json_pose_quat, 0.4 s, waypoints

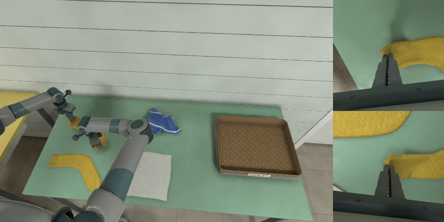R 569 4 60, 0 0 -100, 88 48 0, 3. L 745 251 61, 0 -1 -100, -14 -99 1, 3. Base. Camera 44 -484 1228, 58 8 -81, 10 -99 -2
{"right": {"position": [0.569, 0.004, 0.060], "rotation": [0.000, 0.510, 0.860, -0.001], "gripper": 0.003}, "left": {"position": [0.745, 0.251, 0.061], "rotation": [0.003, 0.998, -0.070, -0.001], "gripper": 0.003}, "base": [0.000, 0.000, 0.000]}

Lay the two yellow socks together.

{"right": {"position": [0.517, 0.002, 0.093], "rotation": [0.001, 0.506, 0.863, 0.004], "gripper": 0.005}, "left": {"position": [0.682, 0.260, 0.094], "rotation": [0.001, 0.998, -0.070, 0.003], "gripper": 0.000}}
